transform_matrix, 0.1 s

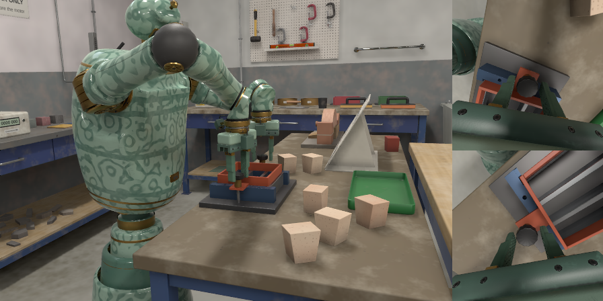R 399 -90 96, 0 1 -100, 38 93 1, 44. L 401 160 93, 1 0 -100, 99 16 1, 44. Base. Camera 728 -1069 368, -34 92 -19, 94 34 -3
right matrix: -0.927 0.375 -0.002 0.399 0.375 0.927 0.006 -0.090 0.004 0.005 -1.000 0.096; gripper: 0.044
left matrix: -0.156 0.988 0.011 0.401 0.988 0.156 -0.003 0.160 -0.004 0.011 -1.000 0.093; gripper: 0.044
base: 0.000 0.000 0.000

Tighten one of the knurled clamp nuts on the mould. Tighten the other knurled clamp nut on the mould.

right matrix: -0.929 0.370 -0.001 0.399 0.370 0.929 0.007 -0.090 0.004 0.006 -1.000 0.096
left matrix: -0.161 0.987 0.011 0.401 0.987 0.161 -0.002 0.160 -0.004 0.011 -1.000 0.093
